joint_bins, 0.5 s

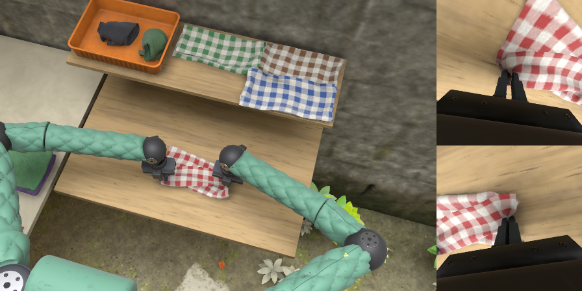R joints 81 46 -97 113 79 -77 68, 691 -154 25, 0 6 -100, 0 -100 -6, 4. L joints 79 41 -96 117 77 -78 88, 645 76 27, 0 -7 -100, 18 -98 7, 10. Torso joints 653. Base. Camera -19 -317 1705, 45 13 -89, 28 -96 1

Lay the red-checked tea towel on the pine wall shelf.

128 128 128 128 128 128 128 3 128 131 128 130 128 128 127 75 128 128 128 128
